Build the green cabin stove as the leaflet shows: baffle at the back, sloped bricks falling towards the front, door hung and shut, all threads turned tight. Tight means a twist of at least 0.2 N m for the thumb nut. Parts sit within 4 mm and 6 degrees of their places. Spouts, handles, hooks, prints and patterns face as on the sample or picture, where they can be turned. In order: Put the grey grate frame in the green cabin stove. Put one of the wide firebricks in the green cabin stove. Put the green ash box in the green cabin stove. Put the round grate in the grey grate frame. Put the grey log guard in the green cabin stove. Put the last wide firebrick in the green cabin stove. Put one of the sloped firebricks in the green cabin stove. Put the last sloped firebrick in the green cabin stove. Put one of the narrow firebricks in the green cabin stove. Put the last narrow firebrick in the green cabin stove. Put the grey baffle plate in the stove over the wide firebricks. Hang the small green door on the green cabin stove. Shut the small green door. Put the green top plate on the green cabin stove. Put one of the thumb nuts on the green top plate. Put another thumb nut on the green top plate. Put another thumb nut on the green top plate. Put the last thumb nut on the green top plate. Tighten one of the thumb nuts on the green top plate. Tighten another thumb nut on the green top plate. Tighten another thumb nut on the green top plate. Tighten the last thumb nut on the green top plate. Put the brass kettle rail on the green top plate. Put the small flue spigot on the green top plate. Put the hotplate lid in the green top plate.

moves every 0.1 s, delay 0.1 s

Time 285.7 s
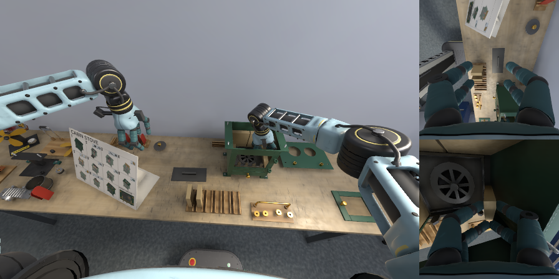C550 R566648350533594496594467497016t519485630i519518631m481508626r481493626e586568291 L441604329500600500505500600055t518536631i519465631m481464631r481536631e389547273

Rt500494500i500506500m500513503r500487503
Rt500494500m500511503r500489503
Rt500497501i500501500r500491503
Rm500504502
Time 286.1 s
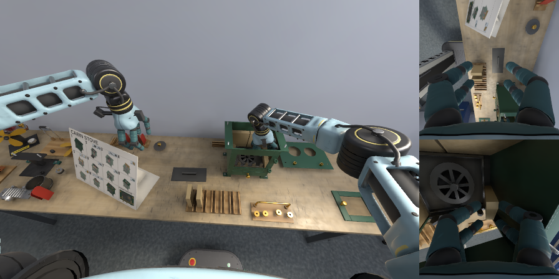C550 R566648350533594496594467497027t519479630i519523631m481520629r481481629e585568291 L441604329500600500505500600055t518536631i519465631m481464631r481536631e389547272

R501500498500500497500
R502501497500500493500m500500501r500499501
R502499498501500488500r500500501
R503496498501500484500
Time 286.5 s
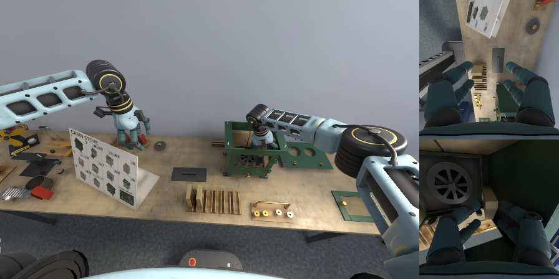C550 R566648350536593495593464497027t519479631i519522631m481524631r481476631e584569291 L441604329500600500505500600055t518536631i519465631m481464631r481536631e389547273

R504494498501500481500r500501500
R505493498501500480500m500499500
R506492498501499481500r500501500
R507492498500500483500m500499500r500502500
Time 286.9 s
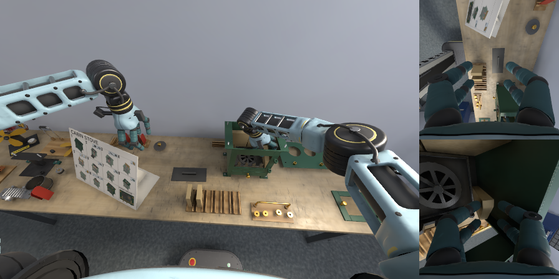C550 R568646350557582497582443496027t519479631i519522631m481523631r481477631e578569293 L441604329500600500505500600055t518536631i519465631m481464631r481536631e389547272

R506494498500500488500
R504495498r500501500
R497486499500500499500
R491473499500500503500
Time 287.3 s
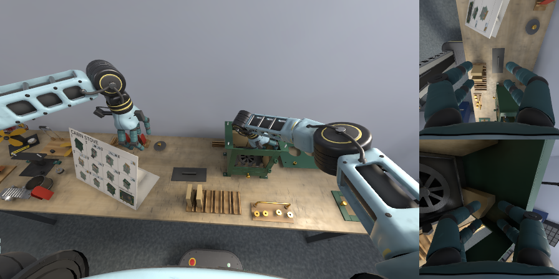C550 R570644349567574497574433496027t519479631i519522631m481522631r481478631e573569294 L441604329500600500505500600055t518536631i519465631m481464631r481536631e389547272

R489463499500500509500
R492459499501500516500
R493458498501500521500
R493459496501500523500
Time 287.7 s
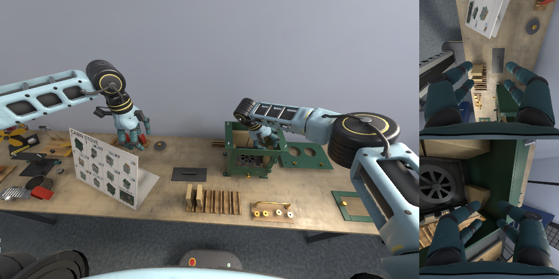C550 R566632350557582498582442496027t519479631i519522631m481522631r481478631e578563294 L441604329500600500505500600055t518536631i519465631m481464631r481536631e389547272

R485466488501500522500
R474475479501500521500
R462488468501500516500
R454499461500500512500
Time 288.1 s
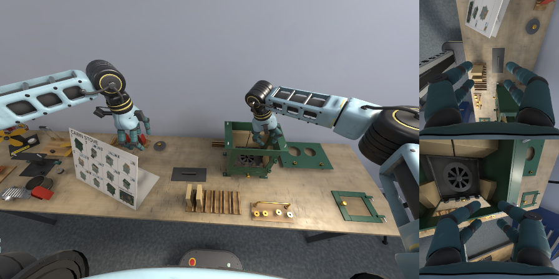C550 R559622345535594499594465496027t519479631i519522631m481522631r481478631e590556290 L441604329500600500505500600055t518536631i519465631m481464631r481536631e389547272

R450507456500500509500
R448510455499500509500
R448512455500500508500
R448514457499500508500
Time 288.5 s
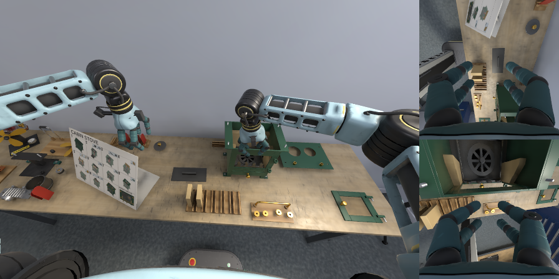C550 R542624331525597500597475496027t519479631i519522631m481522631r481478631e592557289 L441604329500600500505500600055t518536631i519465631m481464631r481536631e389547273

R446518460500500508500
R445522465500500509500
R444526470500500509500
R444529475500500509500
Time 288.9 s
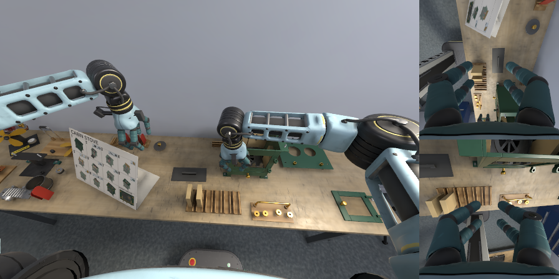C550 R523630318516599500599484496027t519479631i519522631m481522631r481478631e587561292 L441604329500600500505500600055t518536631i519465631m481464631r481536631e389547273

R444532479500500508500
R444534482500500508500
R445536484500500508500
R449537485500500508500
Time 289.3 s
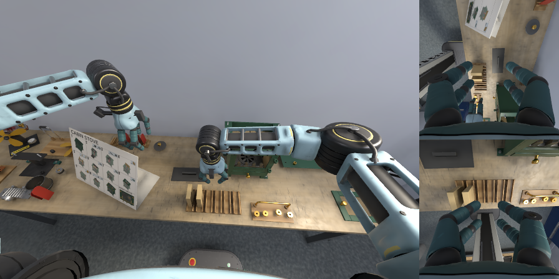C550 R506640312509600500600491496027t519479631i519522631m481522631r481478631e575569294 L441604329500600500505500600055t518536631i519465631m481464631r481536631e389547273

R462537488501499507500
R477535492
R490526496
hold
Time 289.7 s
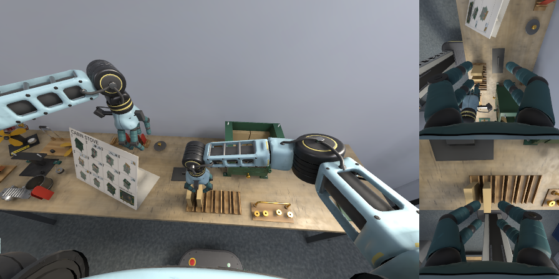C550 R492652308502600500600498497027t519479631i519522631m481522631r481478631e564577293 L441604329500600500505500600055t518536631i519465631m481464631r481536631e390547273

hold
hold
hold
hold
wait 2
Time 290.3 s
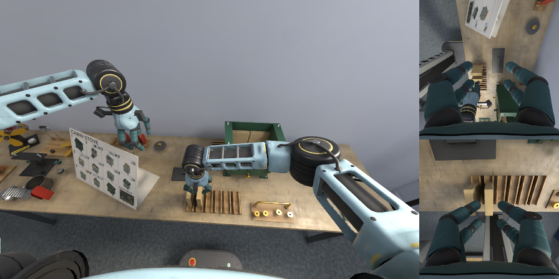C550 R491656308500600500600500497027t519479631i519522631m481522631r481478631e562579292 L441604329500600500505500600055t518536631i519465631m481464631r481536631e389547273

hold
hold
R501500500
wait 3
R501512499
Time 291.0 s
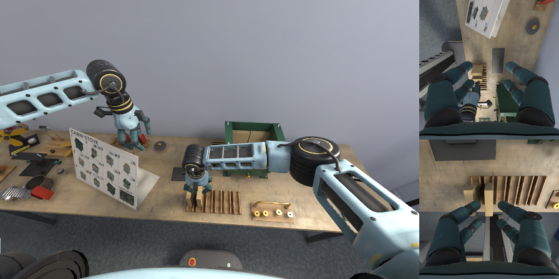C550 R491656308500600500600500497027t519479631i519522631m481522631r481478631e562579292 L441604329500600500505500600055t518536631i519465631m481464631r481536631e389547273

R501523500
R501528500
R501525500
R501521499
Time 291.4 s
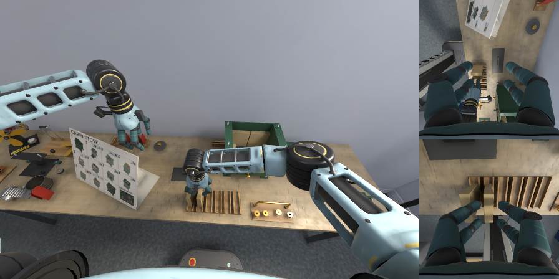C550 R491663308501600500600499497027t519479631i519522631m481522631r481478631e561582291 L441604329500600500505500600055t518536631i519465631m481464631r481536631e389547273

R501518499
R501511499
hold
R501501499
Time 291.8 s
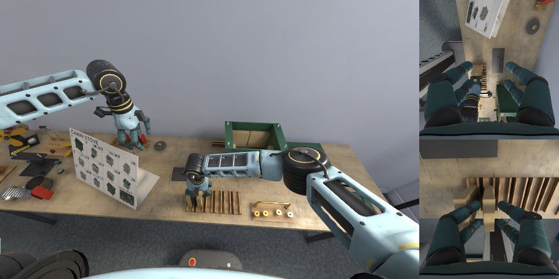C550 R491669308501600500600499497027t519479631i519522631m481522631r481478631e559585290 L441604329500600500505500600055t518536631i519465631m481464631r481536631e389547273

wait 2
Rt500506500i500495500m500496500r500505500
hold
Rt500506500i500495500m500496500r500505500
Rt500504500i500495500m500496500r500505500
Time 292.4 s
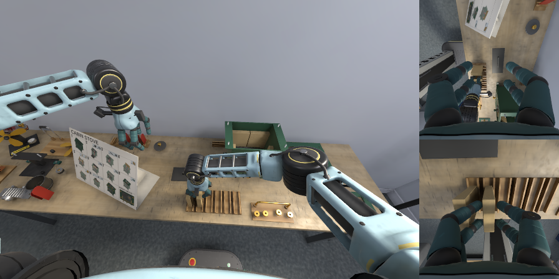C550 R491669308500600500600500497020t519483631i519519631m481520631r481481631e559585290 L441604329500600500505500600055t518536631i519465631m481464631r481536631e389547273

Rt500501500i500499500m500496500r500504500
Rt500502499i500498499m500499500r500501500
Rt500512495i500483493m500485494r500515494
Rt500521490i500470485m500472486r500528485
